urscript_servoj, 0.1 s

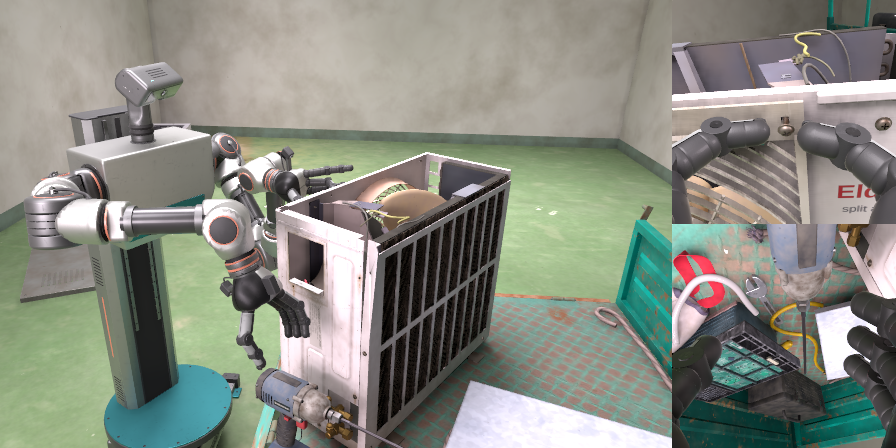R joints 104 32 -101 72 91 -70 -50, 802 -277 1005, 40 8 -91, -3 100 7, 82, tips 0 -51 145, 23 49 147, 0 49 147, -23 49 147. L joints 42 -8 -20 124 161 80 -88, 659 59 1162, 100 -1 0, -1 -98 -17, 16, tips 0 17 129, 23 -103 129, 0 -16 131, -23 -102 129. Torso joints 598. Base. Camera 1362 -867 1583, -55 74 -39, 80 60 1
servoj([1.8200, 0.5559, -1.7555, 1.2590, 1.5812, -1.2210, -0.8640]) # right
rq_move(89) # right
set_thumb([0.000, -0.051, 0.145]) # right
set_index([0.023, 0.049, 0.147]) # right
set_middle([0.000, 0.049, 0.147]) # right
set_ring([-0.023, 0.049, 0.147]) # right
servoj([0.7377, -0.1314, -0.3445, 2.1683, 2.8102, 1.3883, -1.5410]) # left
rq_move(224) # left
set_thumb([0.000, 0.017, 0.129]) # left
set_index([0.023, -0.103, 0.129]) # left
set_middle([0.000, -0.016, 0.131]) # left
set_ring([-0.023, -0.102, 0.129]) # left
set_torso([0.598])
set_base([0.000, 0.000, 0.0000])

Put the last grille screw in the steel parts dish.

rq_move(88) # right
rq_move(241) # left
set_thumb([0.000, 0.012, 0.129]) # left
set_middle([0.000, -0.011, 0.131]) # left
set_ring([-0.023, -0.103, 0.129]) # left
